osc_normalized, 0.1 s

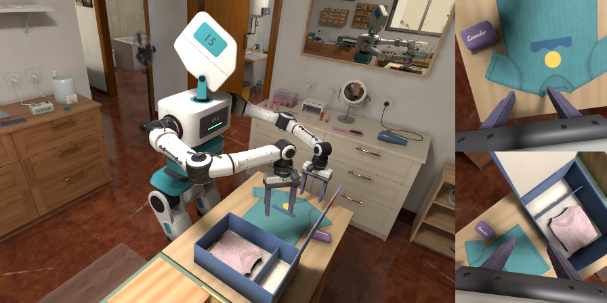R 551 -110 187, 10 -4 -99, -70 -71 -4, 82. L 577 226 66, 1 0 -100, -100 2 -1, 82. Base. Camera 839 -940 924, -47 73 -50, 82 58 6

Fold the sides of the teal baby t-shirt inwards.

[0.021, 0.034, -0.070, 0.009, 0.010, -0.103, -0.19, 0.000, 0.004, -0.017, 0.000, 0.000, 0.000, -0.19, 0.000, 0.000, 0.000]
